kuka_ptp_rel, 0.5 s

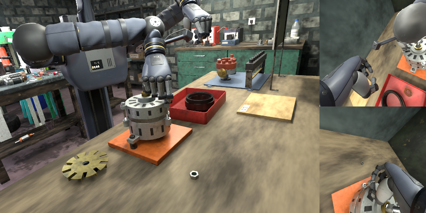R joints 98 11 -92 87 63 -102 108, 585 -18 143, 0 1 -100, 81 -58 -1, 0, tips 16 36 106, 22 56 108, 7 45 63, -10 41 57, -21 40 52. L joints 135 51 -112 112 94 -66 46, 515 182 273, 1 0 -100, -97 26 -1, 6, tips 18 -32 106, 18 -62 108, 7 -44 74, -10 -40 66, -21 -39 60. Torso joints 608. Camera 1002 -344 345, -75 55 -37, 62 78 -9

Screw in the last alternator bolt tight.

R: PTP_REL {A1 7.48, A2 -9.89, A3 -12.45, A4 -15.52, A5 19.52, A6 -3.14, A7 21.36}
R: SET_thumb({thumb_x -2.8, thumb_y -10.4, thumb_z 5.0})
R: SET_index({index_x 1.6, index_y 13.2, index_z 7.5})
R: SET_little({little_x -1.1, little_y 0.3, little_z 0.1})
L: PTP_REL {A1 0.06, A2 -0.08, A3 0.06, A4 -0.15, A5 0.15, A6 -0.09, A7 -0.10}
L: GRIP(5.6)
SET_torso({t1 -1.1})
